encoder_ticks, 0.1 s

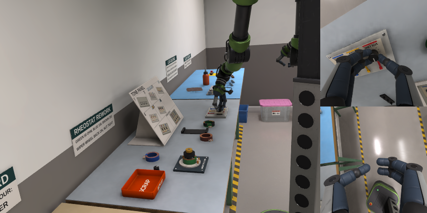R joints 65 -10 117 47 -84 78, 341 -559 230, 31 -40 -86, -85 -52 -7, 13, tips 0 -16 130, 12 14 131, -12 14 130. L joints -41 25 48 -28 -101 -41, 476 -47 48, 6 -1 -100, -10 99 -2, 9, tips 0 16 145, 12 -12 145, -12 -8 146. Torso joints 836. Base. Camera -645 1242 572, 77 -58 -28, -62 -78 -9
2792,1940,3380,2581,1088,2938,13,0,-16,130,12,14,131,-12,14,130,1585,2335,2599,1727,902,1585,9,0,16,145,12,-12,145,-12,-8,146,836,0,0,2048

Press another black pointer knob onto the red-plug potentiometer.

2788,1943,3378,2579,1090,2941,13,0,-16,130,12,15,131,-12,14,130,1585,2350,2539,1731,941,1603,0,0,-4,136,12,3,139,-12,7,138,835,0,0,2048
